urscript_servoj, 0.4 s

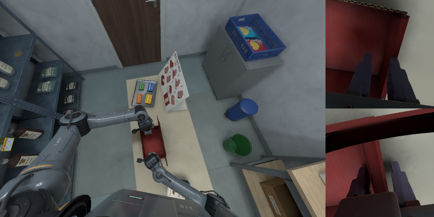R joints -6 7 -71 90 24 -81 116, 151 63 23, 0 0 -100, -94 -35 0, 35. L joints 47 32 -87 96 -70 -38 77, 348 134 82, 1 0 -100, 94 35 1, 26. Torso joints 650. Base. Head 9 69. Camera 215 9 917, 36 5 -93, 15 -99 0
servoj([-0.1103, 0.1182, -1.2377, 1.5789, 0.4252, -1.4178, 2.0269]) # right
rq_move(160) # right
servoj([0.8227, 0.5594, -1.5232, 1.6711, -1.2246, -0.6558, 1.3368]) # left
rq_move(185) # left
set_torso([0.650])
set_base([0.000, 0.000, 0.0000])
set_head([0.1500, 1.1997])

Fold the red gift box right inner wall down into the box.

servoj([-0.1023, 0.1307, -1.2543, 1.6117, 0.4375, -1.4438, 2.0297]) # right
servoj([0.8151, 0.5572, -1.5267, 1.6538, -1.2074, -0.6484, 1.3186]) # left
rq_move(184) # left
set_base([0.000, 0.000, -0.0001])
set_head([0.1486, 1.2001])
